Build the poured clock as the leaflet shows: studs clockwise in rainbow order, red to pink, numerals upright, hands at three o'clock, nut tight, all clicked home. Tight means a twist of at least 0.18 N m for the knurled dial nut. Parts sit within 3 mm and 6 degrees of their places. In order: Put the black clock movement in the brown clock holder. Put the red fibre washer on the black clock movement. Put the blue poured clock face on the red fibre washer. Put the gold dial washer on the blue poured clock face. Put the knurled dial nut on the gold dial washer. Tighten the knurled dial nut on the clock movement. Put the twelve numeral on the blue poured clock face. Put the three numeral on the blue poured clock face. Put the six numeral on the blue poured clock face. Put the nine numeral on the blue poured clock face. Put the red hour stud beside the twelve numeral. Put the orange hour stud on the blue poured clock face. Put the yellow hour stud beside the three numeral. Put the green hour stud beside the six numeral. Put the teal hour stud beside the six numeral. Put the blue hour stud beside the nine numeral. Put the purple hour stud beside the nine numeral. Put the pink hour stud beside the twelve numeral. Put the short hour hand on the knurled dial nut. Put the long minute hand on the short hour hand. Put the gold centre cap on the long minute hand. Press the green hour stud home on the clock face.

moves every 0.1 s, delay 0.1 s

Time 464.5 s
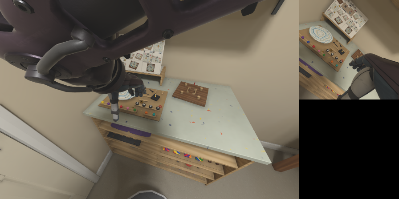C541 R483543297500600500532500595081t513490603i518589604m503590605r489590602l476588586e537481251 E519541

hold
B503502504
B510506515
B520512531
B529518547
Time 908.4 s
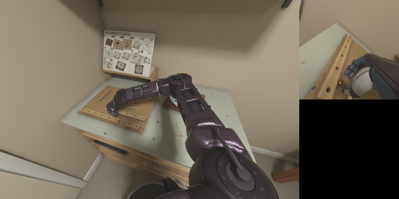C544 R444620345497600502412497548021t512523604i520556605m505556605r492534555l482533550e530558331 E466544

hold
R500501498
hold
Rt500504500i500496500m500495500
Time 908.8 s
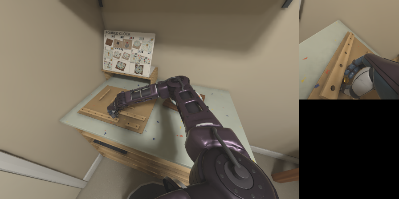C544 R444623345497600502412497548021t512523604i520556605m505556605r492534555l482533550e530559330 E466544

hold
Ri500496500
Rt500503500i500496500m500495500
Rt500503500i500496500m500495500
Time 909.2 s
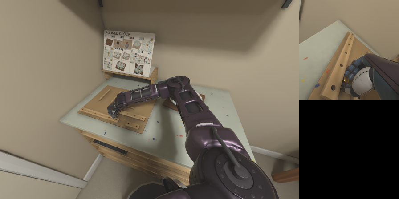C544 R444623345497600502412497548013t512526604i520552605m505552605r492534555l482533550e530559330 E466544

Ri500496500m500495500
Rt500499500i500495500
Rt500501500i500499500m500499500
Rt501509498i499497499m500496498r500500499
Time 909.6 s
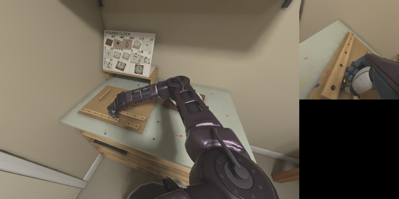C544 R444623345497600502412497548009t512526604i520548606m505548606r492534555l482533550e530559330 E466544

Rt502516495i499495498m500494497r500500497l500500498
Rt502519493i499493497m499492496l501500498
Rt502517494
Ri498490496m499491496r499500498l501500498
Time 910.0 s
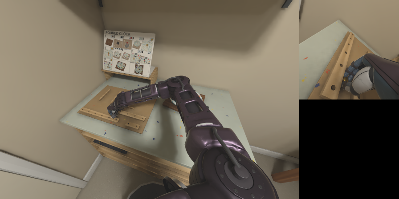C544 R444623345497600502412497548006t513530604i520549605m505547605r492534553l482533548e530559330 E466544

Rr499500498
Rr500500498l500500498
hold
R499494499m501494497r500500498l500500498
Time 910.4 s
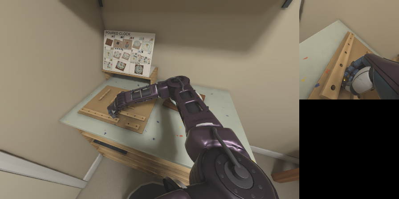C544 R444623345497600502413497548005t513530604i521549605m504545605r492534551l483533546e530559330 E466544

R500486499
R506473501
R514463504501500500500t501516494i497489496m499496498r500501498l500501499e518477501
R528461508e532475499
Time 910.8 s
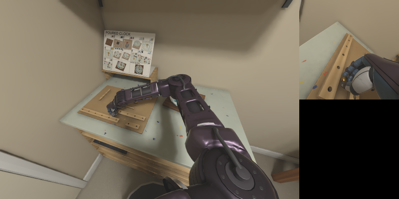C544 R445616346497600502413496548005t513530604i521549605m506544604r492534549l482533545e533554331 E466544

R541467511
R551475515500500501500
R555481516
R556487516i498488495r500501499l500501499
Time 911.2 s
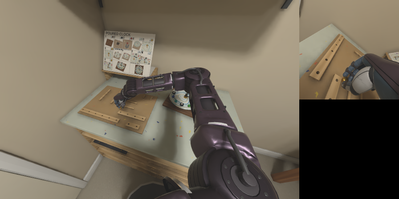C544 R462605351496600503413495548004t512530604i520549606m504545605r492535548l482534544e552549328 E466544

R556490516
R556493517
R557494517500500500500
R557496517
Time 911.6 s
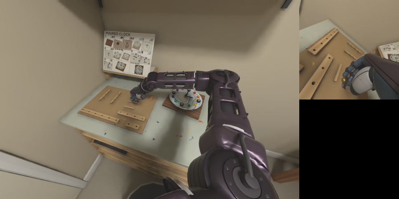C544 R484601358495600503413494548004t512530604i521549605m504545605r492536547l482535543e570549320 E466544

R557498517
R557499517500500500500
R557499517
R557499516
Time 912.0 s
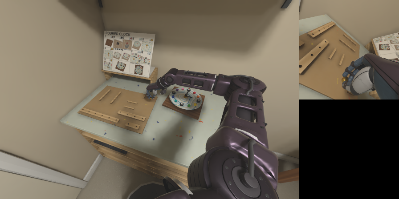C544 R510600366494600503413494548004t511530604i521549605m504545605r492536547l482535543e582550310 E466544

R557499517501500500500
R556499517
R557499517
R556499517500500500500
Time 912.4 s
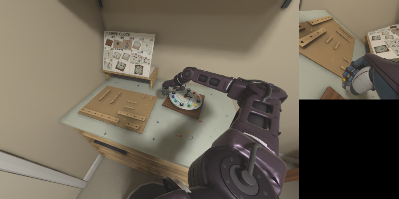C544 R530600372494600504413493548004t511530604i521549605m504545605r492536547l482535543e588551304 E466544

R557500517t504516494i497488495
R556502517501500500500
R554503516501500500500
R544507513
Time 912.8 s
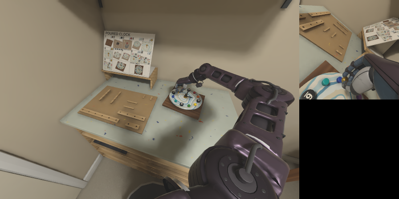C544 R553600379493600504413492548004t512530604i521548605m504545605r492536547l482535543e588551304 E466544

R531510509
R516509505
Rt503514495m501496498r499501500
Rt502510497i497490496m501498499
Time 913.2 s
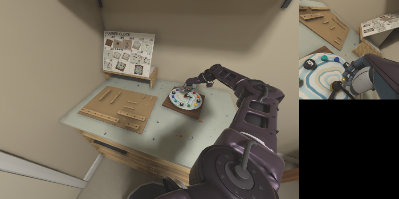C544 R564604383493600504413492548004t512530604i521548605m504545605r492536547l482535543e586552307 E466544

R499499499
hold
hold
R499500499
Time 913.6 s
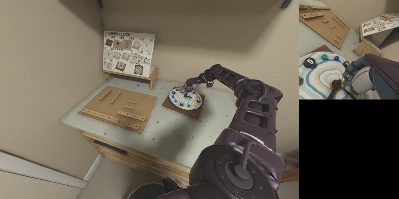C544 R565604383493600504413492548006t512529604i521548605m505546605r491536547l482535543e586552307 E466544

R499502499500500501500
R500504498
R500505499
Rt503512496i497491497
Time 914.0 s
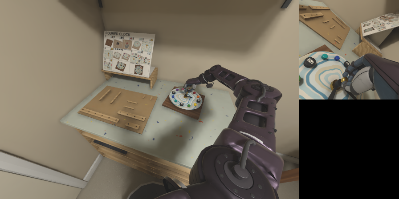C544 R565605383492600504413491548006t512529604i521548605m505546605r491536547l482535543e586552307 E466544

hold
hold
hold
hold
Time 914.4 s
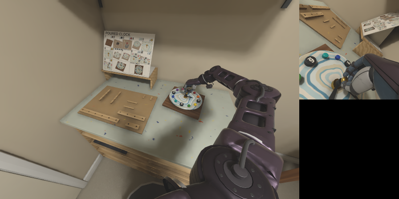C544 R565606383492600504413491548006t514529604i519550606m505545605r491536547l482535543e585552307 E466544

R498499499
Rt501513496i498489496
hold
Ri498488495
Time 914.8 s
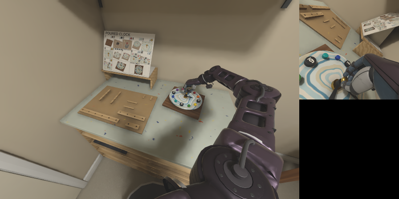C544 R564606383492600504413491548006t514529604i519550606m505545605r491536547l482535543e585552307 E466544

Rt500513495
Rt500514495
hold
R499500498
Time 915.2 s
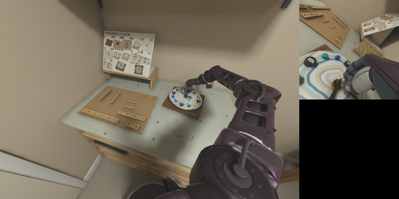C544 R564606383492600504413491548005t513529604i519549605m505545605r491536547l482535543e585552307 E466544

R500501498t501515494m500497499
R500501499i498488495
R500502499
R499502499m500496498
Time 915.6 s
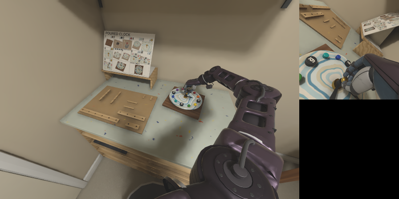C544 R565606383492600504413491548005t512530604i519549606m505546605r491536547l482535543e585553307 E466544

R499502499t502515494i498487495
hold
hold
hold
